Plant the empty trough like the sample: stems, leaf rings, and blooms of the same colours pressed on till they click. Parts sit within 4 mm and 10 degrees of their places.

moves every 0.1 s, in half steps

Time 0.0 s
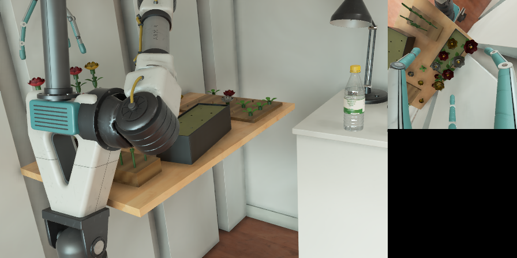C520 R396542553500600500414500551175t500404700i583548700m417548700e472510531

R499498499
Rt500506500i495497500m505497500
Rt500512500i490494500m510494500
Rt500512500i490494500m510494500
Rt500511500i491495500m509495500
Rt500511500i490495500m510495500
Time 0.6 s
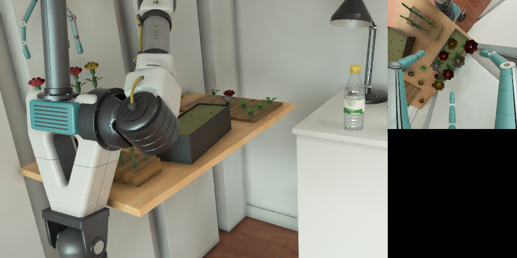C520 R396542553500600500414500551151t500418700i571541700m429541700e472510531

Rt500511500i491495500m509495500
Rt500511500i491495500m509495500
Rt500511500i491494500m509494500
Rt500511500i491494500m509494500
Rt500511500i490494500m510494500
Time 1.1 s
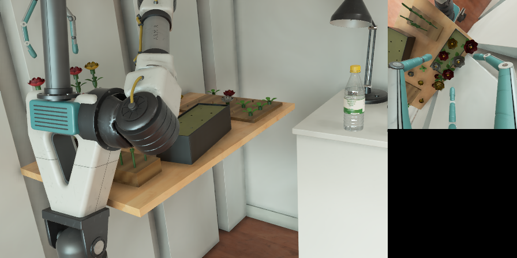C520 R396542553500600500414500551116t500437700i556532700m444532700e472510531

Rt500511500i490495500m510495500
Rt500511500i490495500m510495500
Rt500511500i490494500m510494500
Rt500512500i490494500m510494500
Rt500512500i490494500m510494500
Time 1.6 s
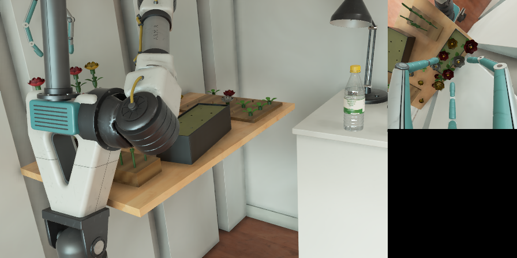C520 R396542553500600500414500551080t500455700i541523700m459523700e472510531

Rt500512500i490494500m510494500
Rt500512500i489494500m511494500
Rt500513500i489494500m511494500
Rt500513500i489494500m511494500
Rt500512500i489494500m511493500
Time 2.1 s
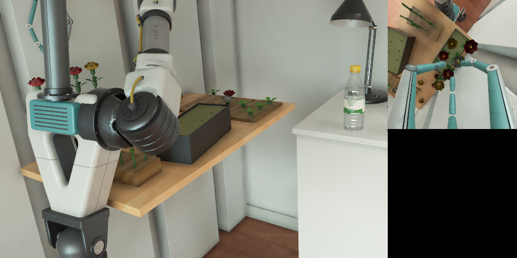C520 R396542553500600500414500551040t500476700i524514700m476514700e472510531

Rt500506500i490494500m510494500
Rt500504500i495497500m505497500
Rt500506498i494497498m506497498
Rt500501500i499499500m501499500
Rt500499500
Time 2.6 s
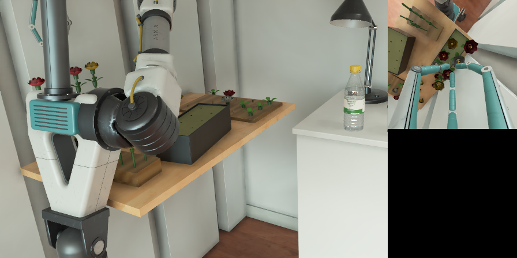C520 R396542553500600500414500551017t500486699i513508699m487508699e472510531

hold
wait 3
R497498497
R496498496
hold
hold
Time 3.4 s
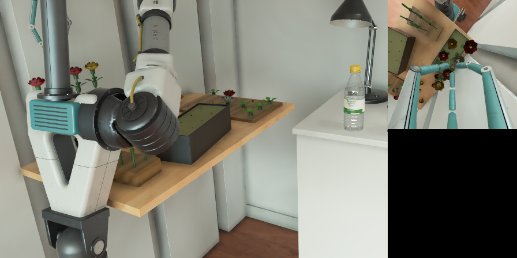C520 R396542553500600500414500551020t500484699i514508700m486508700e472510531

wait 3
R499500499
Re504498501
hold
Re507492501
hold
Re510488501
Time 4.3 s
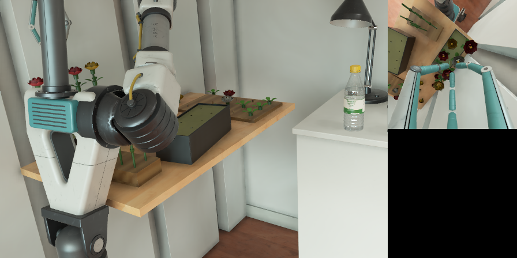C520 R396542553500600500414500551020t500484699i514508700m486508700e472509531

Re510488501
R497500500e511484500
Re511484500
Re511482500
Re511480500
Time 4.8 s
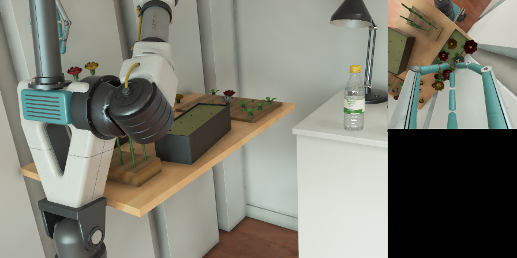C520 R396542553500600500414500551020t500484699i514508700m486508700e474506531

Re513478498
Re513476498
Re514476500
Re514474500
Re514472500
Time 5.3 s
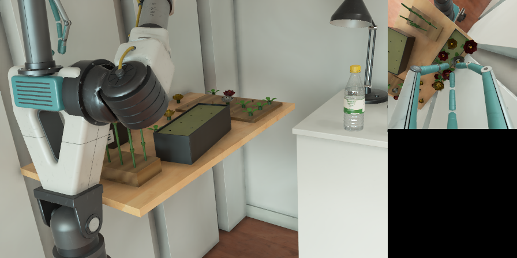C520 R396542553500600500414500551020t500484699i514508700m486508700e476501530

Re514472500
Re513472501
Re513470501
Re513470501
Re513470501
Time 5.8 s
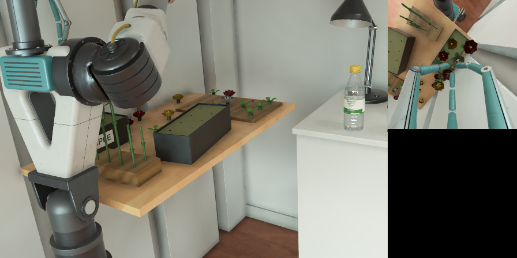C520 R396542553500600500414500551020t500484699i514508700m486508700e478495530

Re511470503
Re511468503
Re511468503
Re511468503
Re510468504
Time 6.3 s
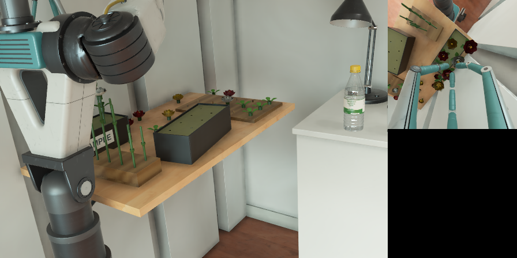C520 R396542553500600500414500551020t500484699i514508700m486508700e480488531

Re510468504
R497498497e507468504
Re507470504
Re507472504
Re506474506
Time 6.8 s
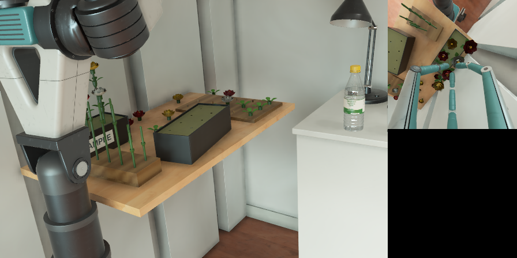C520 R396542553500600500414500551020t500484699i514508700m486508700e481482531

Re506472506
Re506472506
R499498499e506472506
Re506472506
Re506474506
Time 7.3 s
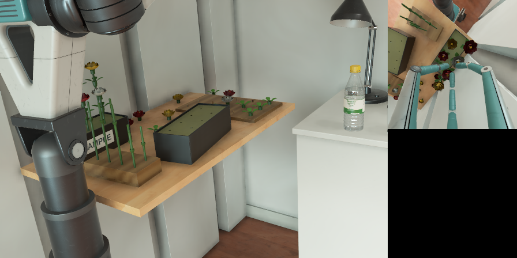C520 R396542553500600500414500551020t500484699i514508700m486508700e482477532

Re503476506
Re503480506
hold
Re503486503
Re503488503
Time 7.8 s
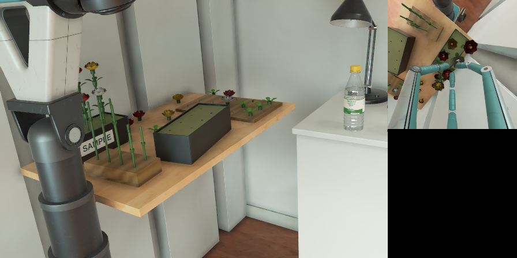C520 R396542553500600500414500551020t500484699i514508700m486508700e482473533

hold
R497496497e501492501
Re501494501
hold
hold
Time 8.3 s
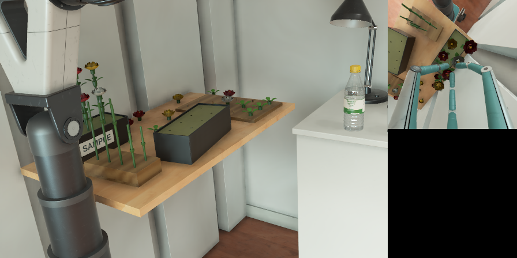C520 R396542553500600500414500551020t500484699i514508700m486508700e482471534

hold
hold
hold
B498497506
B496491516
B492484529
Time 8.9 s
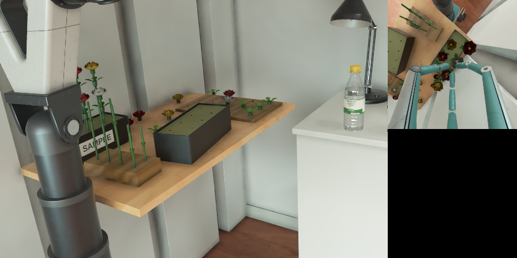C520 R394542552500600500413500549020t500484699i514508700m486508700e482471534

R503496494 B489477541
B486471553
B484466562
B483462569
B482460574
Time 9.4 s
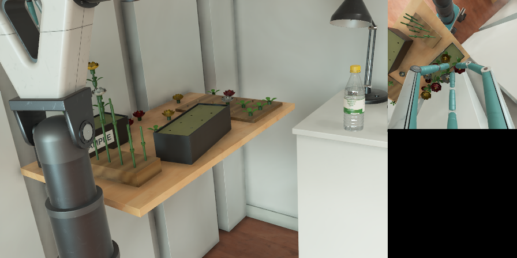C520 R388542533500600500405500531020t500484699i514508700m486508700e478471532

B481458578
B480457580
B481458578
B482460575
B483463569
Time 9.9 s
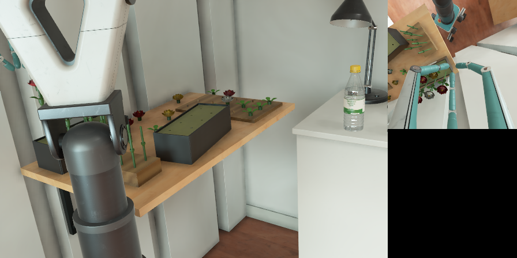C520 R385542504500600500400500503020t500484699i514508700m486508700e471471529

B484466562
B487472552
B490478541
B492485529
B495491517
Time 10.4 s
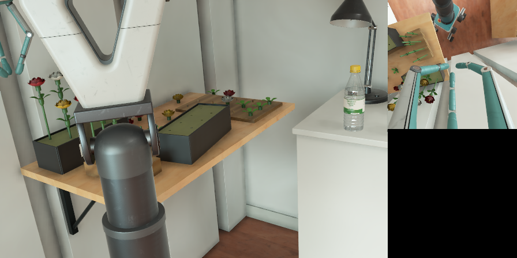C520 R389542487500600500401500486020t500484699i514508700m486508700e467471526

B498496508
B500494508
B499488517
B497480528
B496473538
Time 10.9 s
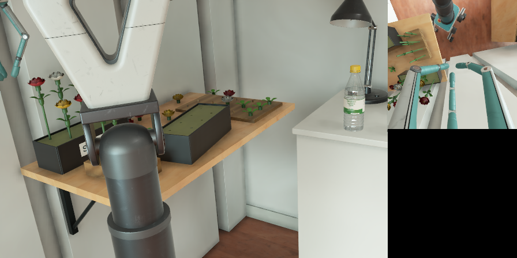C520 R388542483501600500402501480020t500484699i514508700m486508700e467471526

B495466548
B495461557
B495457564
B495453570
B495449575
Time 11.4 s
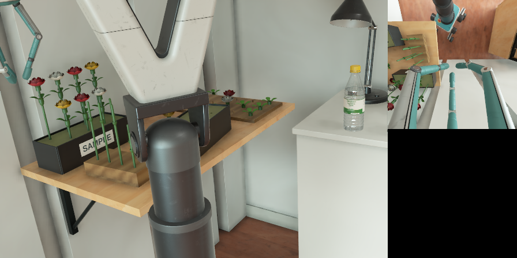C520 R400542469500600500408500460020t500484699i514508700m486508700e468471529

B495447579
B495445582
B494444583
B494444583
B494445581
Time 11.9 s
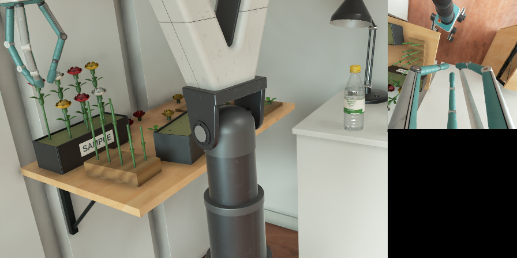C520 R420542454500600500424500435020t500484699i514508700m486508700e466471530

B495446578
B495449575
B495453570
B495458563
B496463555
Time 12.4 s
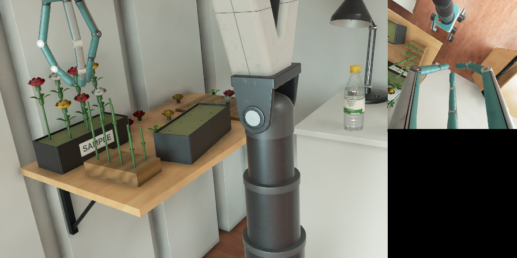C520 R440542447500600500444500417020t500484699i514508700m486508700e464471532

B496468546
B496475537
B497481528
B499488518
hold
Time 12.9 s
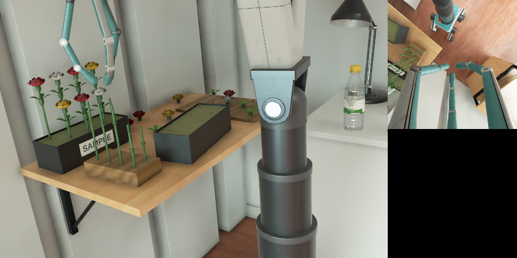C520 R450542445500600500455500411020t500484699i514508700m486508700e463471532

hold
hold
hold
hold
hold
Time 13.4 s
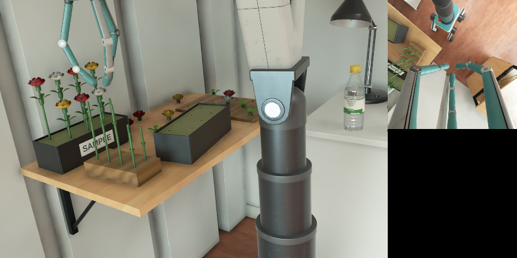C520 R450542444500600500455500411020t500484699i514508700m486508700e463471532

R500502511500510500500
R499508521500520500500
R494514535500532500500
R492518548500540500500
R490520554500546500500
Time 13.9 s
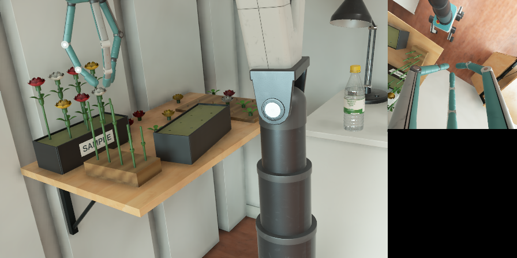C520 R449544449500600500444500417020t500484699i514508700m486508700e464471537

R491520558500550500500
R491520558500552500500
R491520558500552500500
R490522560500552500500
R488522558500552500500
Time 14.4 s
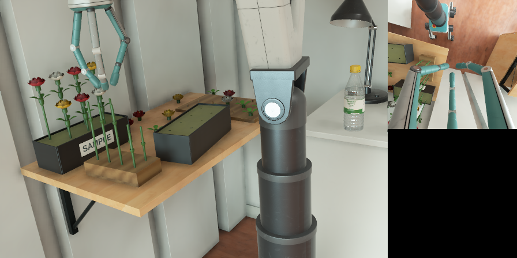C520 R447548461500600500419500441020t500484699i514508700m486508700e467473548

R488522558501552499500
R488522558501552499500
R488522558503552500500
R490522557501550501500e522502546
R490520557501550501500e525500549
